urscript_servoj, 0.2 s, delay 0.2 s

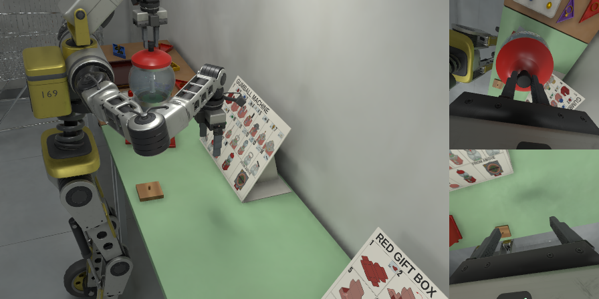R joints 112 80 -102 123 -81 97 43, 341 -330 277, 0 0 -100, 0 -100 0, 102. L joints 129 52 -95 124 -55 98 -10, 303 177 394, -1 -2 -100, 99 13 -1, 28. Torso joints 472. Base. Camera -104 -1436 1024, 34 77 -54, 93 -38 5
servoj([1.9586, 1.3906, -1.7716, 2.1425, -1.4171, 1.6849, 0.7545]) # right
rq_move(20) # right
servoj([2.2573, 0.9129, -1.6592, 2.1557, -0.9556, 1.7036, -0.1735]) # left
rq_move(190) # left
set_torso([0.472])
set_base([0.000, 0.000, 0.0000])

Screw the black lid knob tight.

servoj([1.9595, 1.3919, -1.7711, 2.1439, -1.4168, 1.6857, 0.7547]) # right
servoj([2.1493, 0.9149, -1.5282, 2.1660, -0.9897, 1.7582, -1.0453]) # left
rq_move(255) # left
